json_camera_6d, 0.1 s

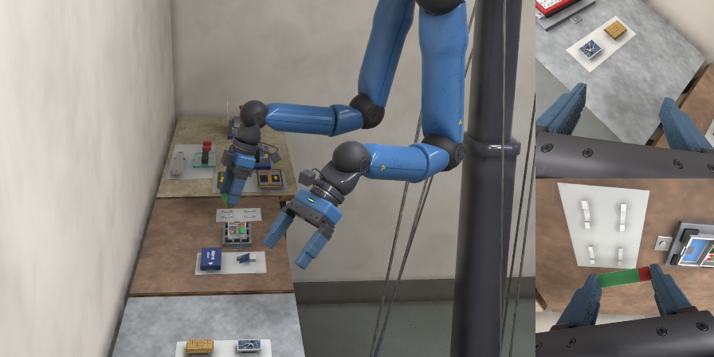R -100 43 2153, -29 92 25, 29 34 -90, 63. L 36 141 1606, -58 80 -12, -59 -31 75, 94. Base. Camera 751, -1 -95 -30
{"right": {"position": [-0.100, 0.043, 2.153], "rotation": [0.912, 0.192, 0.363, 0.287, 0.337, -0.897], "gripper": 0.063}, "left": {"position": [0.036, 0.141, 1.606], "rotation": [-0.559, -0.508, -0.655, -0.588, -0.313, 0.746], "gripper": 0.094}, "base": [0.000, 0.000, 0.000]}

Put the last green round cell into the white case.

{"right": {"position": [-0.098, 0.047, 2.135], "rotation": [0.775, 0.037, 0.631, 0.577, 0.368, -0.729], "gripper": 0.053}, "left": {"position": [0.036, 0.141, 1.606], "rotation": [-0.559, -0.508, -0.655, -0.588, -0.313, 0.746], "gripper": 0.094}, "base": [0.000, 0.000, 0.000]}
